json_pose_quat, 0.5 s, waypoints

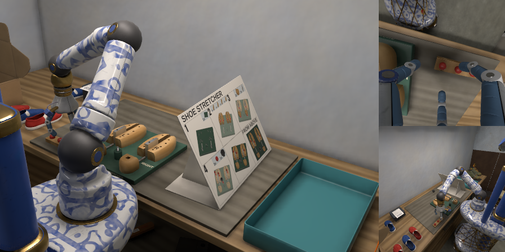R 308 359 80, 0 2 -100, 28 96 2, 86, tips 0 -56 147, 40 23 146, -44 25 147. Base. Camera -516 -695 754, 75 49 -45, 56 -83 3
{"arm": {"position": [0.308, 0.359, 0.080], "rotation": [0.001, 0.141, 0.990, 0.008], "gripper": 0.086, "thumb": [0.000, -0.056, 0.147], "index": [0.040, 0.023, 0.146], "middle": [-0.044, 0.025, 0.147]}, "base": [0.000, 0.000, 0.000]}

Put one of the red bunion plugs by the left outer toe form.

{"arm": {"position": [0.305, 0.361, 0.063], "rotation": [-0.002, 0.141, 0.990, -0.003], "gripper": 0.045, "thumb": [0.000, -0.037, 0.138], "index": [0.020, 0.012, 0.132], "middle": [-0.023, 0.013, 0.133]}}
